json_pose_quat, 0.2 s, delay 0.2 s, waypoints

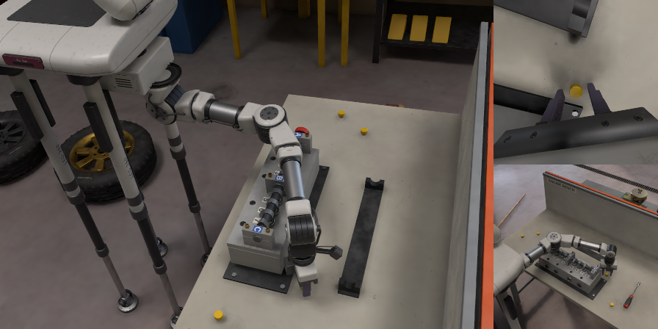R 768 -361 845, -1 1 -100, 51 -86 -1, 44. Base. Camera 1005 -1088 1997, -32 66 -68, 93 34 -11
{"arm": {"position": [0.768, -0.361, 0.845], "rotation": [0.004, -0.964, -0.264, 0.002], "gripper": 0.044}, "base": [0.000, 0.000, 0.000]}

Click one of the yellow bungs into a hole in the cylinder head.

{"arm": {"gripper": 0.012}}
